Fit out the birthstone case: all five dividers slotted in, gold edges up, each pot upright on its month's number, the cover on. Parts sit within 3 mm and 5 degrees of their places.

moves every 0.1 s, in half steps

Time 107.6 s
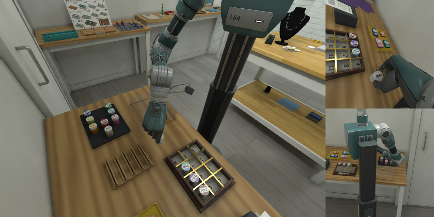C543 R504617335500600499482500402017t515524624i515567625m506545563r490543556l478542551e504581441

R592506442
R570508457
R549512472
R526508486
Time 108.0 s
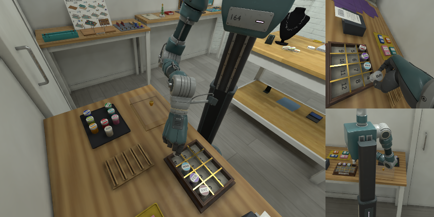C543 R519618325500600500482500402017t515524624i515567625m506545563r490543556l478542551e514586430

hold
hold
hold
hold
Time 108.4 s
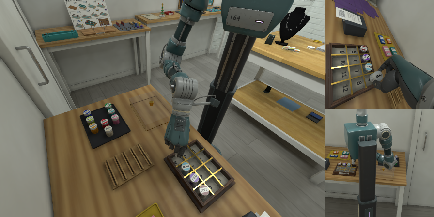C543 R520619325501600499482499402017t515524624i515567625m506545563r490543556l478542551e514586430

hold
R503500502
R503502502
hold
R502500501502500501500
hold
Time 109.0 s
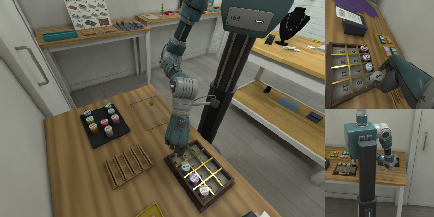C543 R520619325500600500482500402017t515524624i515567625m506545563r490543556l478542551e514586430

hold
R503514499
R502530501
R502544501
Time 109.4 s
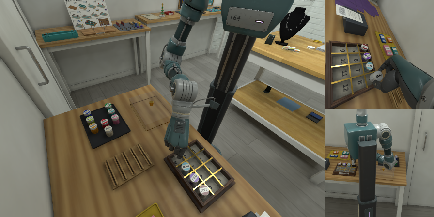C543 R520622325500600500482500402017t515524624i515567625m506545563r490543556l478542551e515586430

R502548501
R502542501
R502530501
R502516501
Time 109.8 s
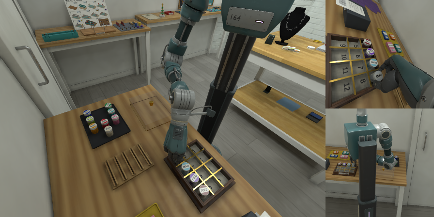C543 R520631325500600500482500402017t515524624i515567625m506545563r490543556l478542551e516587431

R504506500
hold
hold
R502500501t501510498i501491498
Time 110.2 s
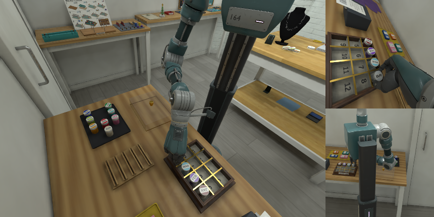C543 R520632325500600500482500402017t515524624i515567625m506545563r490543556l478542551e517587431

Rt500504499i500496499
Rt500499500i500501500
hold
Rt500498500i500502500
R500498500t500498500i500502500
R499482502t500495500i500505500m500500501
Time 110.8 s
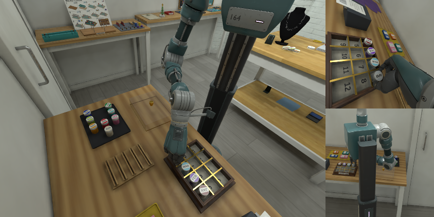C543 R520632325500600500482500402021t515522624i515569625m506545563r490543556l478542551e516587431

R493464507t500492500i500510500m500499505r500499502l500499504
R471458527t500494500m500499506r500498506l500499503
R446466546m500500506r500498504l501498506
R426478564m500500506r500498506l501499504
